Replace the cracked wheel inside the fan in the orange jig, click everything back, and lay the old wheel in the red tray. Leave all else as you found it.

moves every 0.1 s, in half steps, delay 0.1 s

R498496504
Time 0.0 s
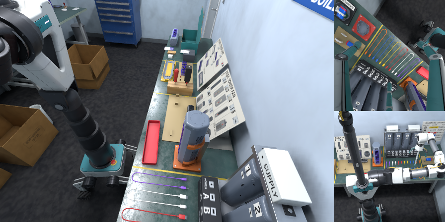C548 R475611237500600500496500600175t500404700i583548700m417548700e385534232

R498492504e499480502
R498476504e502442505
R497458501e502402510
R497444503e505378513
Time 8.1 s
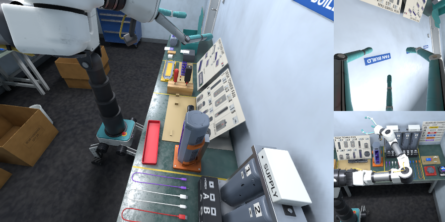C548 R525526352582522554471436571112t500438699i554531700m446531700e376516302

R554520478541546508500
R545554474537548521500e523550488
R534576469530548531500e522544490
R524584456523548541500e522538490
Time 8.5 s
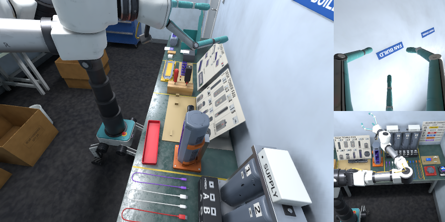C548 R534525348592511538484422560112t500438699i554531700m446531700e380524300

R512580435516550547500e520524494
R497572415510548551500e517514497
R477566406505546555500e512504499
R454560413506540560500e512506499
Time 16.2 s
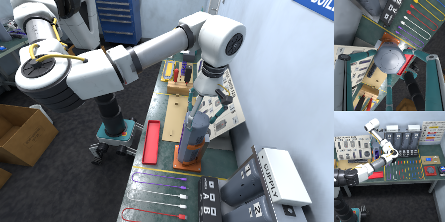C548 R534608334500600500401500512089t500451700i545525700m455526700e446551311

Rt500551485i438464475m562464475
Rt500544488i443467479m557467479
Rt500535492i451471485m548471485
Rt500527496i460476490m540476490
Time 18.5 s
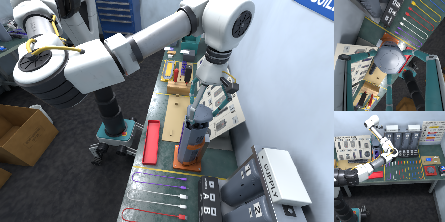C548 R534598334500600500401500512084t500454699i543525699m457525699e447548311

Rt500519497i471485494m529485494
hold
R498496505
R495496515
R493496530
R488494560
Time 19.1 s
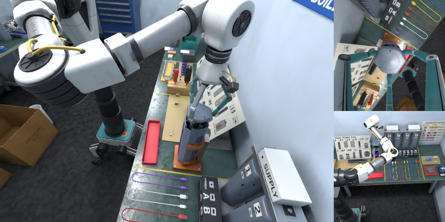C548 R534598335500600500401500512084t500454699i543525699m457525699e447548311

R485494590
R482496617e519490511
R479500629e523484513
R478510631
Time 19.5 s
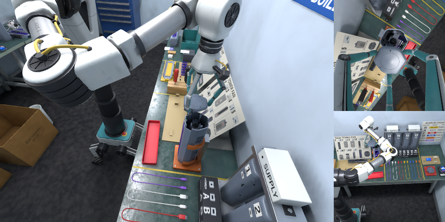C548 R532598349501600500401501512084t500454699i543525699m457525699e450548313

R480522630
R484540622
R488554618
R489568610
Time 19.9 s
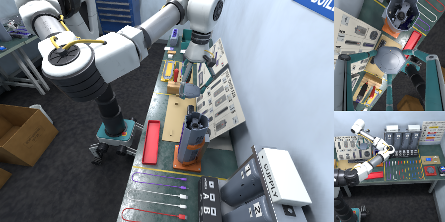C548 R530603370501600499401501512084t500454699i543525699m457525699e456549317

R493578607
R494586605
R494590605i471485495m529486495
R494590605
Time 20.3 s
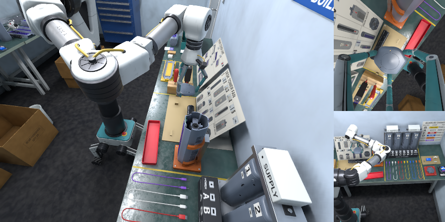C548 R529616387500600500401500512084t500454699i543525699m457525699e462556324

R492590604
R493588602i470485494m530485494
R493588602
R493590602
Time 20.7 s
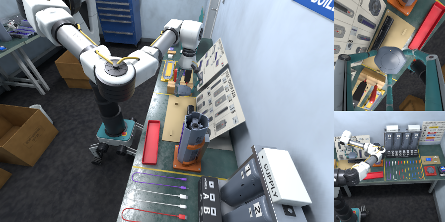C548 R528632404500600500401500512084t500454699i543525699m458526699e468565334

R495590603
R494590605e524546573
R495590603
R495588603
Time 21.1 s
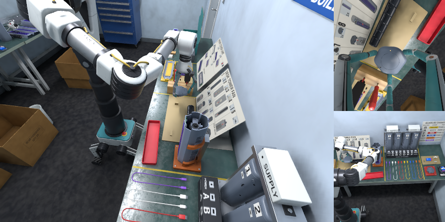C548 R528647421500600500401500512084t500454699i543525699m458526699e473574346

R494590600e508562583
R494588590e503560580
R496586577
R498582558
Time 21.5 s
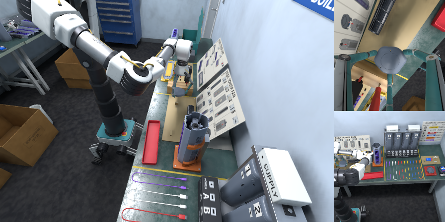C548 R527663437500600500401500512084t500454699i543525699m458526699e476583360

R498578543i469486494
R500570529
R501558518
R499546511
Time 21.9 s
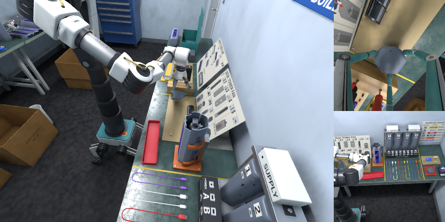C548 R528676444500600500401500512084t500454699i543526699m457526699e475589369

R498534505
R498522504
R498514504
hold
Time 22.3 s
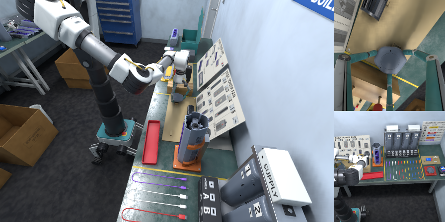C548 R528682445500600500401500512084t500454699i543526699m457526699e474592372

R497504501t500515499i474487496m525488496
Rt500506500i489495499m511495499
Rt500499500i501500500m499500500
Ri501501500m499501500
Rt500498500i501501500m499501500
R499498502t500498500i502501500m499501500
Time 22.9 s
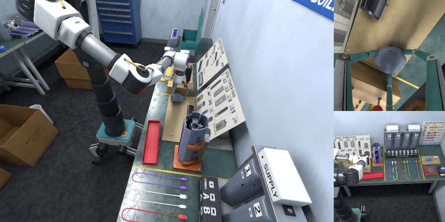C548 R528683445500600500401500512089t500452699i544527699m455527699e474592372

Rt500495500i504502500m497502500
Rt500492500i505503500m494503500
Ri503501500m496502500
Rm499500500
Rt500499501
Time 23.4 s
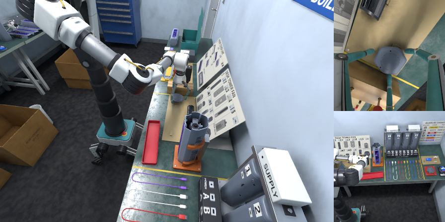C548 R528683445500600500401500512101t500443699i549529699m450529699e474592372

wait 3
R497490501
R497478501
R498456499
R498438495
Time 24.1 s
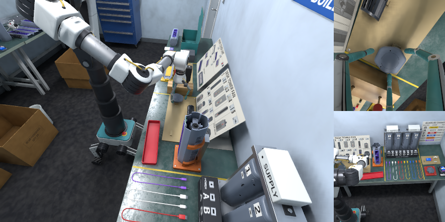C548 R528681445500600500401500512101t500443700i549529699m451529699e474592372

R498422479
R499414460
R499410436
R498408418t500502500i498498500m502498500
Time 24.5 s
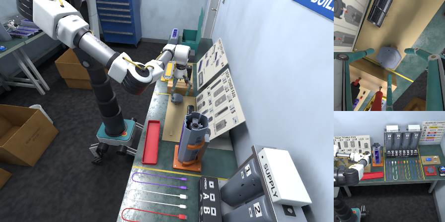C548 R528669440501600500401501512101t500443700i549529699m451529699e475588366

R496406408t500508500i493495500m507496500
R496406403t500511500i490494500m510494500
R495406401t500511500i489494500m511494500
R495410401t500512500i489494500m510494500
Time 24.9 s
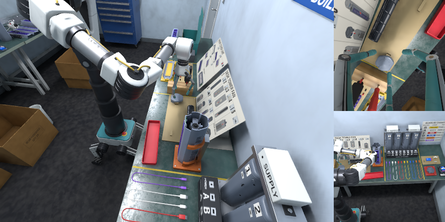C548 R527653425501600500401501512083t500452700i541523699m459524699e473581352

R493410400t500512500i490494500m510494500
R493410400t500512500i490494500m510494500
R493410400t500513500i490494500m510494500
R493410400t500511500i490495500m510494500
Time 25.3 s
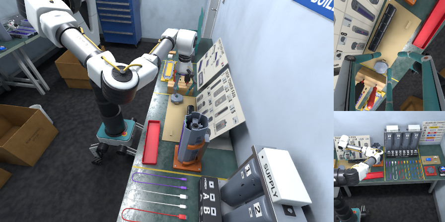C548 R526639408501600500401501512053t500467700i529516700m471517700e468572338

R493410400t500513497i485492496m515492496
R493410400t500502500i499500500m501500500
R493410400t500505499i495497499m505497499
R492410402t500497501i504502502m496502502
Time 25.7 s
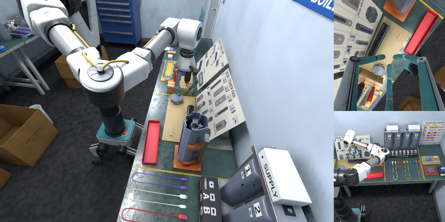C548 R525624391501600500401501512030t500479699i518511698m481511698e462564327

R493412400
R493414400
R493424400
R493436400
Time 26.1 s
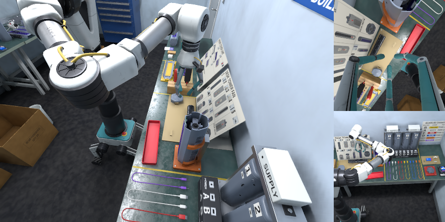C548 R524610374501600500401501512034t500477699i520512699m480512699e455556318

R493452400
R495466401
R495484401e452482469
R497498402e453486472
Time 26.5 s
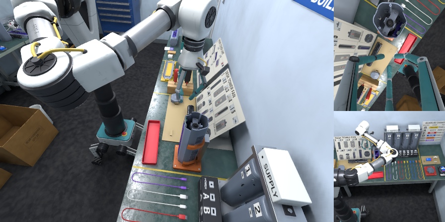C548 R523603357500600500401500512034t500477699i520512699m480512699e447551311

R496506403e454490475
R495510410e457494478
R496508428e468494483
R496504450
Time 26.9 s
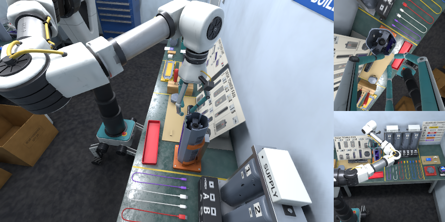C548 R523604340500600500401500512034t500477699i520512699m480512699e440548307

R496502474
R498498490
hold
hold
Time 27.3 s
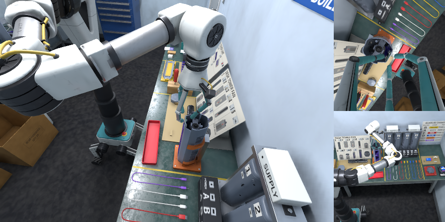C548 R523605335500600500401500512034t500477699i520512699m480512699e437548306

hold
R498502504
R498508504
R498518504
R498524504
R498530504
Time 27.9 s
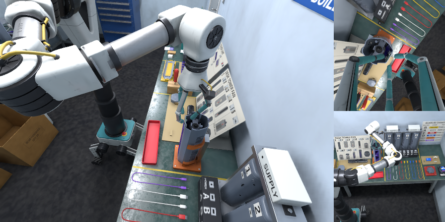C548 R523606335500600500401500512034t500477699i520512699m480512699e437548306

R498532504
R498526504
R498518504
hold
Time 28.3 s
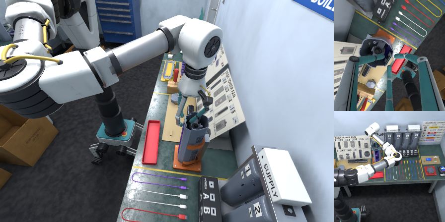C548 R523611335500600500401500512034t500477699i520512699m480512699e436550306

hold
hold
Rt500502500i498499500m502499500
Rt500504500i496498500m504498500
hold
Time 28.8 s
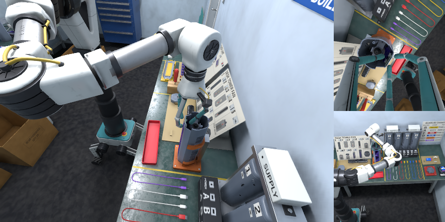C548 R523613335500600500401500512033t500477699i520512699m480512699e436551306

Rt500504500i496498500m504498500
Rt500504500i496498500m504498500
Rt500504500i496498500m504498500
Rt500504500i496498500m504498500
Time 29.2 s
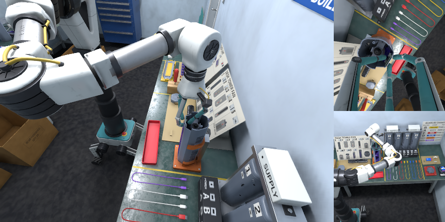C548 R523613335500600500401500512020t500484699i514508699m486509699e436551306

Rt500504500i496497500m504498500
Rt500504500m504498500
Rt500504500i496497500m504498500
Rt500504500i496497500m504497500
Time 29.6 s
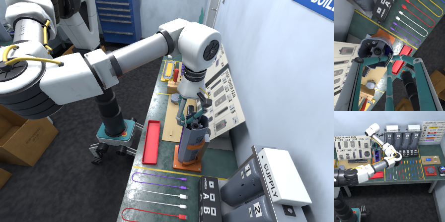C548 R523613335500600500401500512010t500489699i510506699m490506699e436551306

Rt500504500i500499500m504497500
Rt500499500i501500500m504497500
Rm505497500
Rm505496500
Rt500511496i488493495m511492494
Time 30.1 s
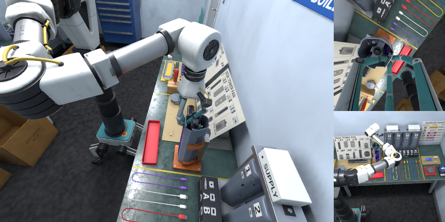C548 R523613335500600500401500512007t500488700i510506700m494505700e436551306

Rt500528488i466481482m531480480
Rt500543477i451471465m548471462
Rt500546474i449470460m551469458
Rt500544475i450470461
